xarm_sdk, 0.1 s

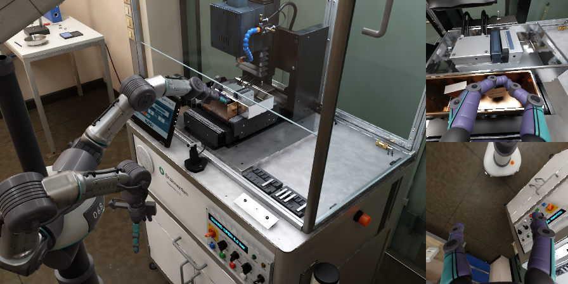R 261 -76 143, 0 0 -100, 0 100 0, 83, tips 0 -50 96, 8 49 97, -8 49 97. L 408 560 177, 61 60 -52, 63 -76 -14, 10, tips 0 14 95, 8 7 91, -8 -22 97. Camera 518 -706 849, -10 82 -56, 99 11 -2
right.set_servo_cartesian([261.0, -76.1, 143.4, 180.0, 0.1, -179.9])
right.set_gripper_position(850)
right.move_thumb(0.0, -49.9, 96.1)
right.move_index(7.6, 49.0, 96.8)
right.move_middle(-7.6, 49.0, 96.8)
left.set_servo_cartesian([407.8, 560.2, 177.3, -165.0, -57.6, 27.0])
left.set_gripper_position(98)
left.move_thumb(0.0, 13.6, 95.2)
left.move_index(7.6, 7.2, 90.6)
left.move_middle(-7.6, -21.7, 96.7)

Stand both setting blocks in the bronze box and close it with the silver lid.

right.set_servo_cartesian([260.8, -76.1, 143.5, 180.0, 0.1, -179.9])
right.move_index(7.6, 49.0, 96.9)
right.move_middle(-7.6, 49.0, 96.9)
left.set_servo_cartesian([407.5, 560.2, 177.7, -165.0, -57.7, 27.0])
left.set_gripper_position(0)
left.move_thumb(0.0, 3.6, 91.2)
left.move_index(7.6, 7.7, 90.2)
left.move_middle(-7.6, -5.7, 91.7)
